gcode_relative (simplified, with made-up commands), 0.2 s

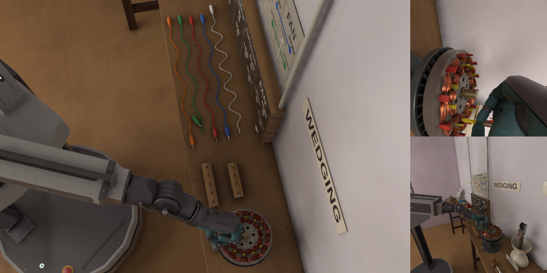R 665 257 167, 65 -37 -67, 55 84 6, 0, tips 18 39 103, 20 53 102, 7 33 76, -8 29 69, -17 30 61. Base. Camera 694 116 1342, -22 27 -94, 77 64 0

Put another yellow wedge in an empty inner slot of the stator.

G91 G1 X2.4 Y-1.9 Z-7.5
